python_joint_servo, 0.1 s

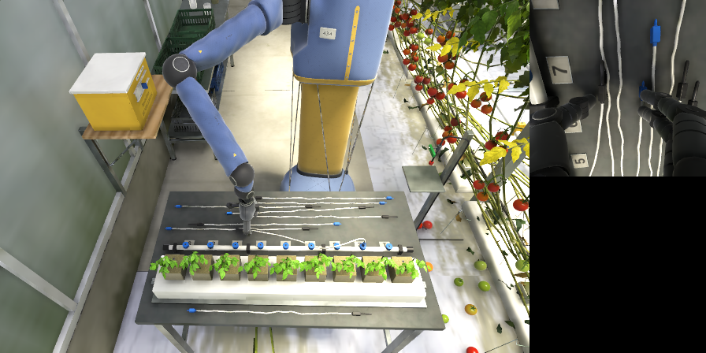R joints 87 39 -123 89 -58 1 -41, 751 -314 810, -7 0 -100, -100 -3 7, 72, tips 0 -48 177, 15 47 177, -15 47 178. Torso joints 859. Base. Camera 1507 -84 2056, -63 -13 -77, -15 99 -4
arm.servo_j([1.512, 0.674, -2.144, 1.555, -1.004, 0.013, -0.718])
arm.gripper.move(0.072)
arm.move_thumb(0.000, -0.048, 0.177)
arm.move_index(0.015, 0.047, 0.177)
arm.move_middle(-0.015, 0.047, 0.178)
torso.move(0.859)
base.move(0.000, 0.000, 0.000)

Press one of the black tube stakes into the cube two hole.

arm.servo_j([1.507, 0.680, -2.145, 1.563, -0.998, 0.002, -0.717])
arm.move_index(0.015, 0.047, 0.178)
